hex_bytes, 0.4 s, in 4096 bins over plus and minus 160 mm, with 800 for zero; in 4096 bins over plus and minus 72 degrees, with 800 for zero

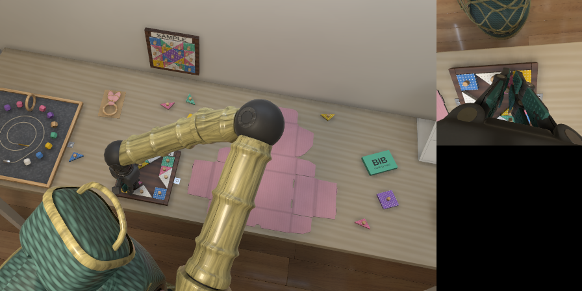R -255 1397 584, 0 100 0, -86 0 52, 10. Base. Camera 2251, 3 88 47, 100 -3 0

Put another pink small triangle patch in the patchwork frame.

80580183E800800800F13800800800
